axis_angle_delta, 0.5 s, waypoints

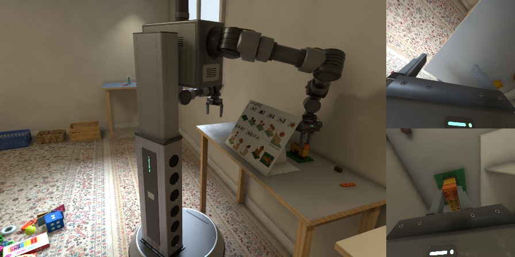R 434 -499 87, 0 0 -100, -86 51 0, 30. L 589 194 89, 0 0 -100, 0 -100 0, 110. Base. Camera -809 -823 551, 71 62 -32, 66 -75 1

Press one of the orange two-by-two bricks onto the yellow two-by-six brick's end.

right position: 0.0 0.0 -1.4; gripper: 0.0
left position: 0.0 0.0 0.0
base: 0.0 0.0 0.0
